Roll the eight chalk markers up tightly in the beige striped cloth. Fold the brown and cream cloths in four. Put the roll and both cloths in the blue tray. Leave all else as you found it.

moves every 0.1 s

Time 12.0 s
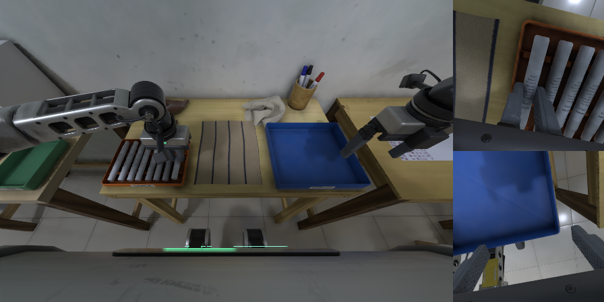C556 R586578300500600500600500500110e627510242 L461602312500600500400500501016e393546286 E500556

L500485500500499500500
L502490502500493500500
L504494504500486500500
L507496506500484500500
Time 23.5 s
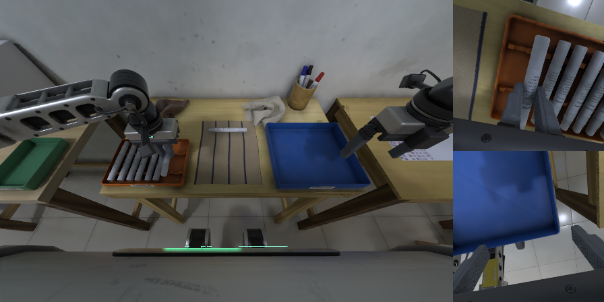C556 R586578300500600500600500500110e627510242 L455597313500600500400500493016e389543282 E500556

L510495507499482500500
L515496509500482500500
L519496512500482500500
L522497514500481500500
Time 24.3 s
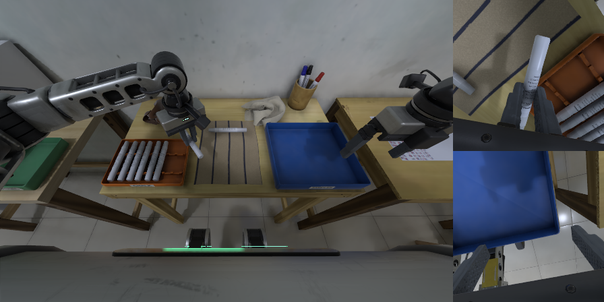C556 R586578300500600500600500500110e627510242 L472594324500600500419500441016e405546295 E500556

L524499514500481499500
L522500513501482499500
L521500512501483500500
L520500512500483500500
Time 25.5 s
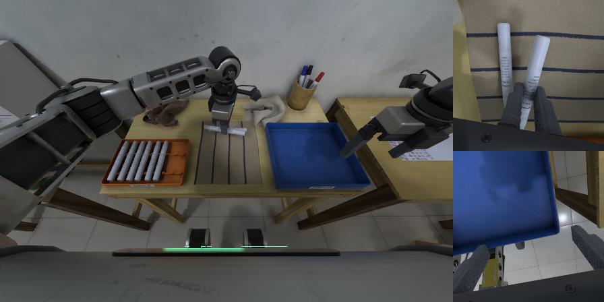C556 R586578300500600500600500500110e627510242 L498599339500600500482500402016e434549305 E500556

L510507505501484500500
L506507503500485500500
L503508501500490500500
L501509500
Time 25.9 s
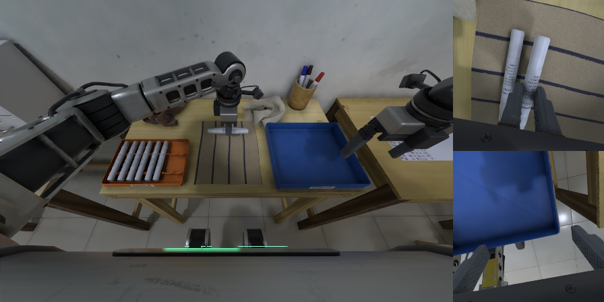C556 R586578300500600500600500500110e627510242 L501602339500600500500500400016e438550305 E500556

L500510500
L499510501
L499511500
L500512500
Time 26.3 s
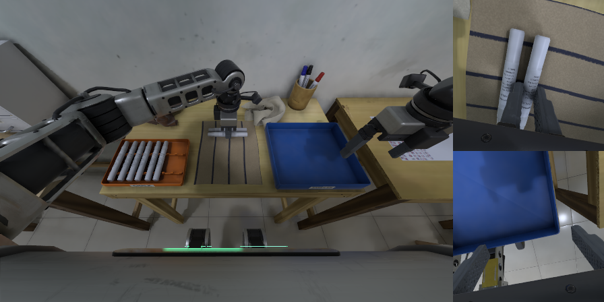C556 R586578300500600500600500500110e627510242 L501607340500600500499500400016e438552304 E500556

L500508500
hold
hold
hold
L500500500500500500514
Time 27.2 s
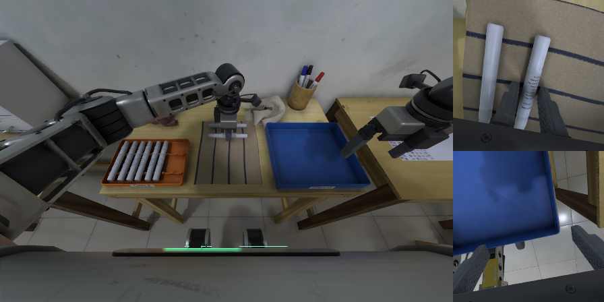C556 R586578300500600500600500500110e627510242 L501608340500600500499500400026e438553304 E500556

L500500500500500500496
hold
L500500500500500500497
hold
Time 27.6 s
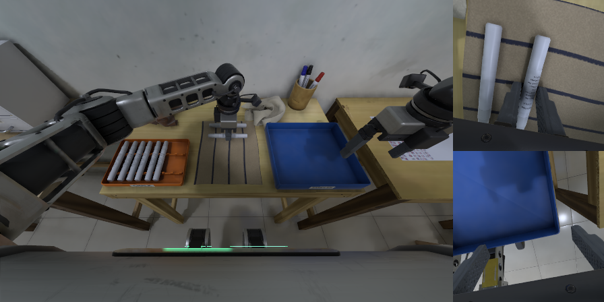C556 R586578300500600500600500500110e627510242 L501608340500600500499500400021e438553304 E500556

hold
hold
hold
hold
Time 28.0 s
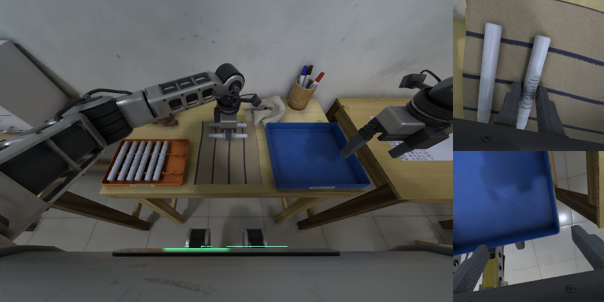C556 R586578300500600500600500500110e627510242 L501608340500600500499500400021e438553304 E500556

L500491500
L500482500
L500479500
L500483500500501500500
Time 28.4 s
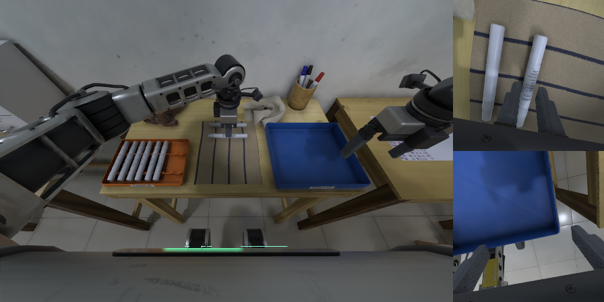C556 R586578300500600500600500500110e627510242 L501603340500600500499500400021e438550305 E500556

L498488499500508500500
L495492498500515500500
L490493496500518500500
L486493494500519500500
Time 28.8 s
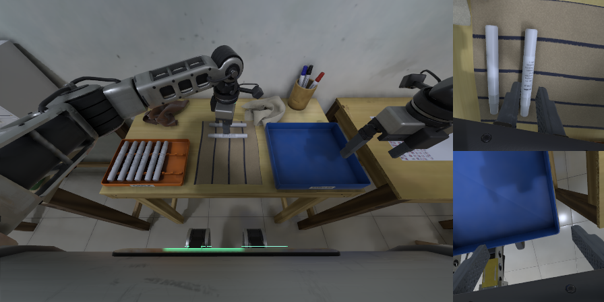C556 R586578300500600500600500500110e627510242 L499598339500600501481501402021e435548306 E500556

L482494492499519500500
L479496490499519500500
L477496489500518500500
L475496488500518500500
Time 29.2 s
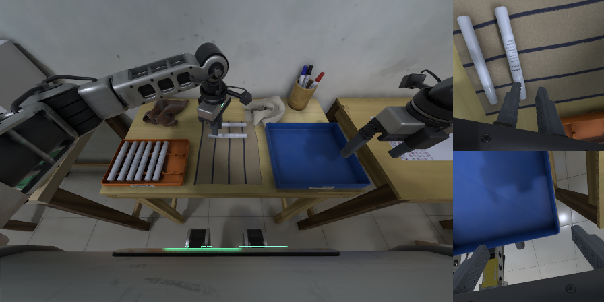C556 R586578300500600500600500500110e627510242 L490595335500600500455500411021e425547304 E500556

L475497488500519501500
L475498488500519501500
L476499489499518500500
L476499489499518500500
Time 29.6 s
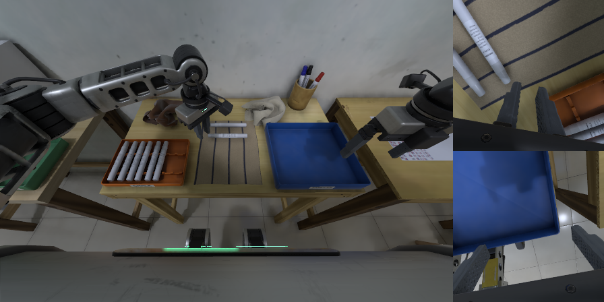C556 R586578300500600500600500500110e627510242 L479594330500600500432500427021e414545300 E500556

L478500489500518500500
L479500489500517500500
L479501489499516500500
L479502489499516500500
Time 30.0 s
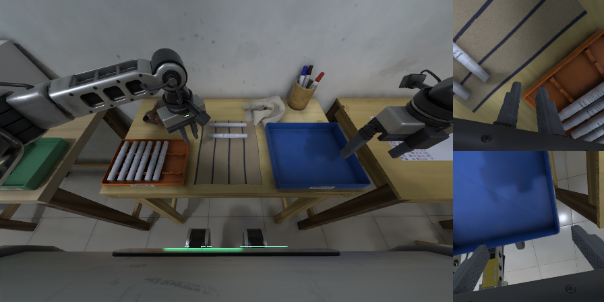C556 R586578300500600500600500500110e627510242 L471594326500600500417501444021e404544295 E500556

L478503488500516500500
L478503488500516500500
L478504488500516501500
L478504488500516501500
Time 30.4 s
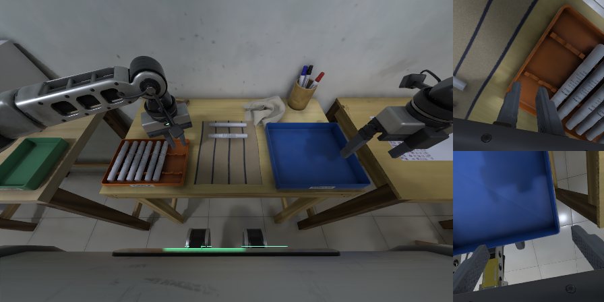C556 R586578300500600500600500500110e627510242 L462595320501600500406501466021e395543289 E500556

L477505487500516500500
L477506487500516500500
L477507487500516500500
L479506488500515500500
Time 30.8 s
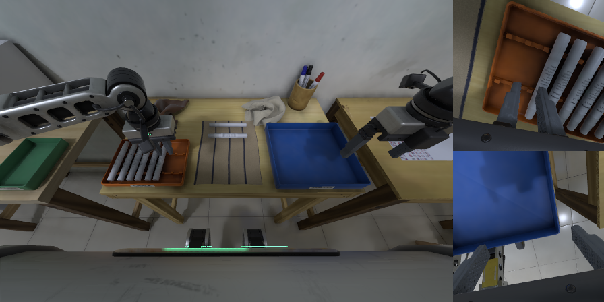C556 R586578300500600500600500500110e627510242 L451598314500600500400500492021e387542280 E500556

L486504492500509500500
hold
hold
hold
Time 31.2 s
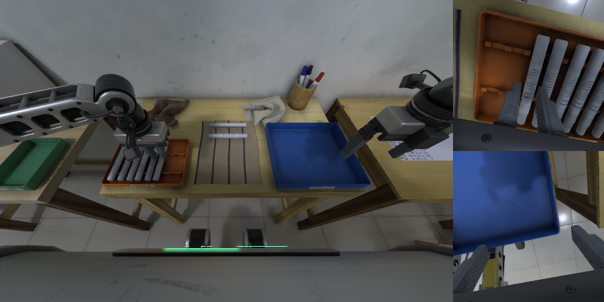C556 R586578300500600500600500500110e627510242 L447599312500600500400500500021e384541277 E500556

L500504500
L500508500
L500510500
L500509501
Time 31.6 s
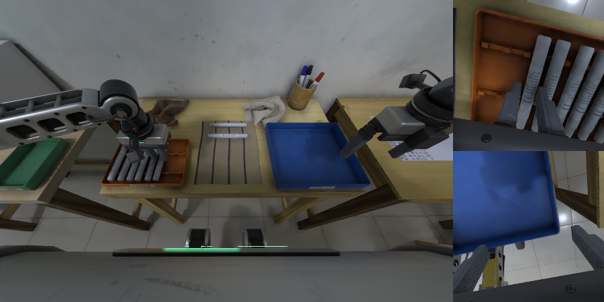C556 R586578300500600500600500500110e627510242 L447602312500600500400500500021e384542277 E500556

L500509500
L500509500500501500500
L500506500
hold
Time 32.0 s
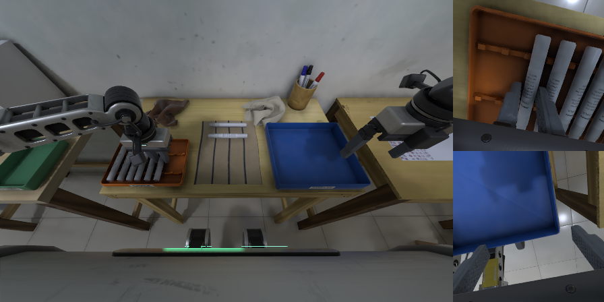C556 R586578300500600500600500500110e627510242 L447605312500600500400500501021e385544277 E500556

hold
hold
hold
hold
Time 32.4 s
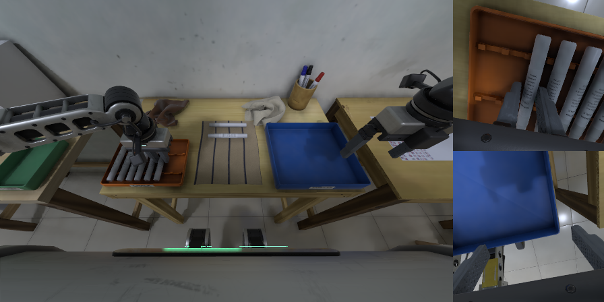C556 R586578300500600500600500500110e627510242 L447605312500600500400500501021e385544277 E500556

L500500500500500500496
hold
L500500500500500500496
L500500500500500500496
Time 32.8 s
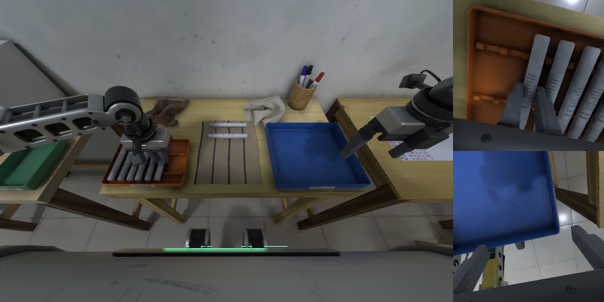C556 R586578300500600500600500500110e627510242 L447605312500600500400500501016e385544277 E500556

hold
L500500500500500500496
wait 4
L500491500
L500482500
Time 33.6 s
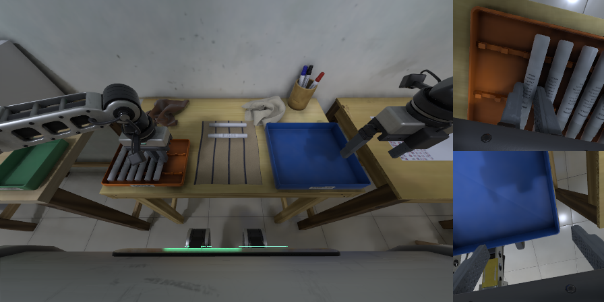C556 R586578300500600500600500500110e627510242 L447603312500600500400500501016e384543277 E500556

L500481500
L500486500499498500500
L502490503499492500500
L507493506500485500500
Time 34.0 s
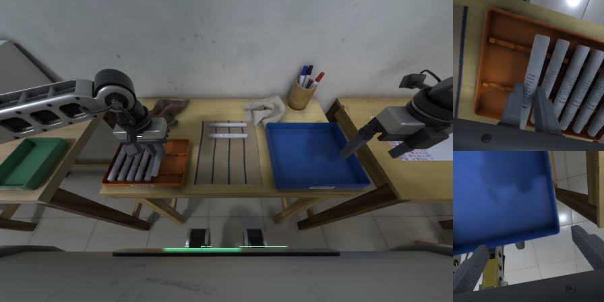C556 R586578300500600500600500500110e627510242 L448597313500600500400500493016e384541278 E500556

L512495511500482500500
L517496516500481500500
L522496520500481500500
L525497523500482500500
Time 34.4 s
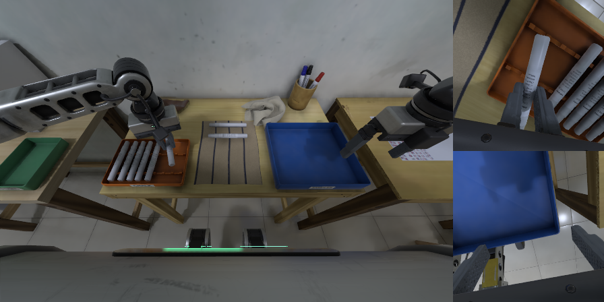C556 R586578300500600500600500500110e627510242 L454595319500600500405500469016e391543285 E500556

L527497525501482500500
L529498526501481500500
L529498526500481500500
L529498526500482500500
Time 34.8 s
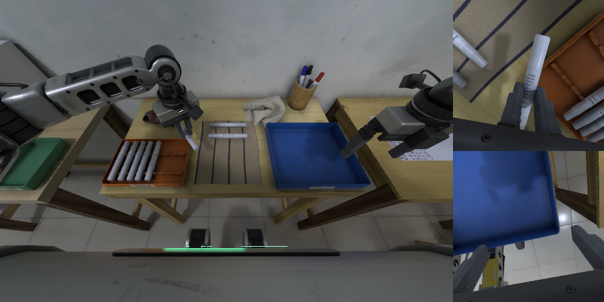C556 R586578300500600500600500500110e627510242 L468594331500600499419500441016e404544295 E500556

L527499525501482500500
L525500523501482500500
L524500522501482500500
L523500521501483500500
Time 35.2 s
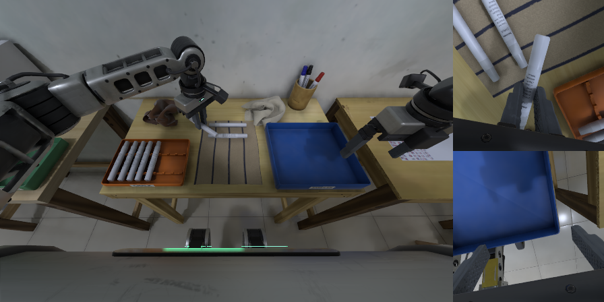C556 R586578300500600500600500500110e627510242 L478594340500600500436500424016e417544302 E500556

L524502522500484500500
L525503522500484499500
L526504522501484500500
L525505522501484500500
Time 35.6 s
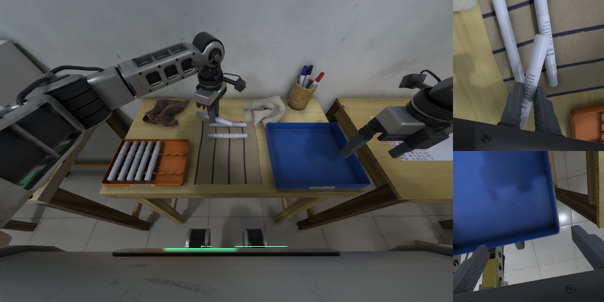C556 R586578300500600500600500500110e627510242 L490596351500600500459500409016e431544306 E500556

L523505522501484500500
L521506520501484500500
L519506517501484500500
L516507514500484500500
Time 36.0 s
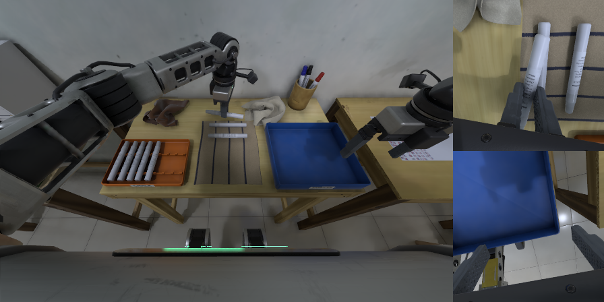C556 R586578300500600500600500500110e627510242 L498598359499600500482500402016e446543308 E500556

L511507511500484499500
L507507507501485499500
L503508503501491500500
L502509501
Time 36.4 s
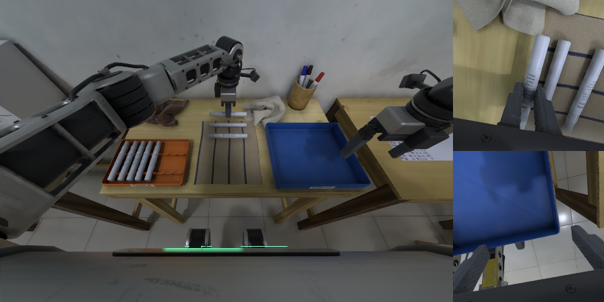C556 R586578300500600500600500500110e627510242 L501602361500600500499500400016e453543307 E500556

L501510500
L500510500500500500500
L499511500
L500511500
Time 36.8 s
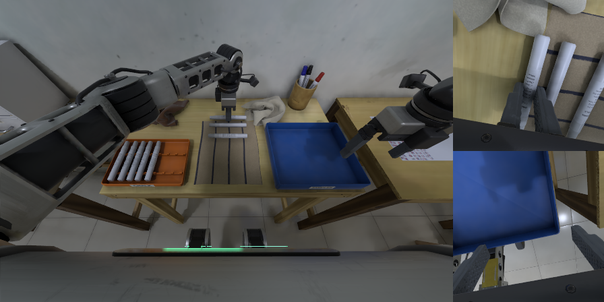C556 R586578300500600500600500500110e627510242 L501606361500600500499500400016e454545306 E500556

L500508500
hold
hold
L500500497
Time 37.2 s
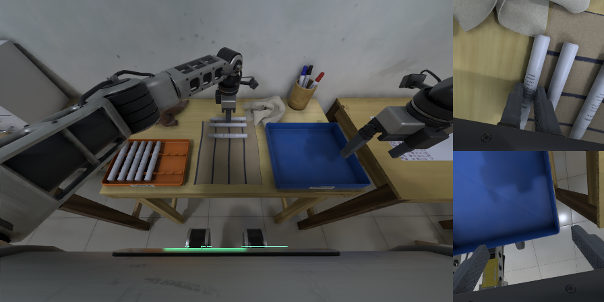C556 R586578300500600500600500500110e627510242 L501608361500600500499500400016e455545306 E500556

L500500494
L500500493
L499500493
L500500494
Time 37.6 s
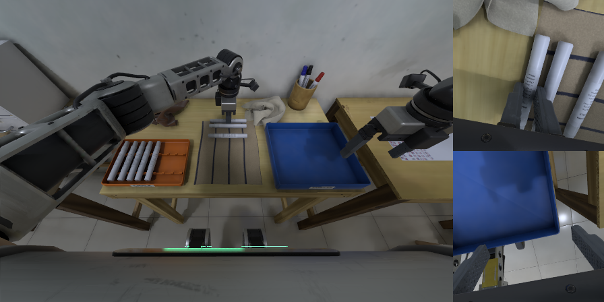C556 R586578300500600500600500500110e627510242 L501608358500600501499501400016e452547306 E500556

L500500494
L500500494
L499500494
L500500495
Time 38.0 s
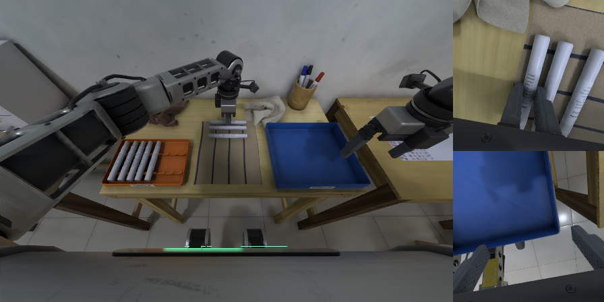C556 R586578300500600500600500500110e627510242 L501607356500600500499500400016e449547306 E500556

L500500495
L500500495
L500500495
L500500496
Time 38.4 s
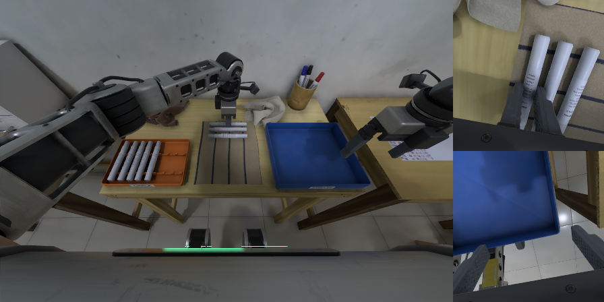C556 R586578300500600500600500500110e627510242 L501607354500600500499500400016e447548306 E500556

L500500496
L500500496
L500500496
L500500497
